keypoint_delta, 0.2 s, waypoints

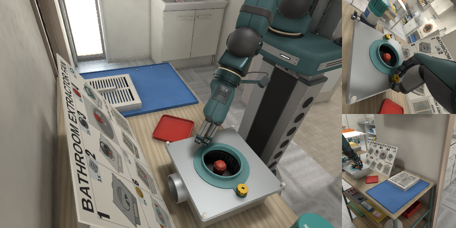R 111 393 398, -18 98 6, -41 -2 -91, 27, tips 15 26 125, 21 68 126, 4 67 125. Base. Camera 496, 3 64 77, 100 -5 0

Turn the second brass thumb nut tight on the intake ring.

R538512502412474494446476495t499499500i500500500m500499500
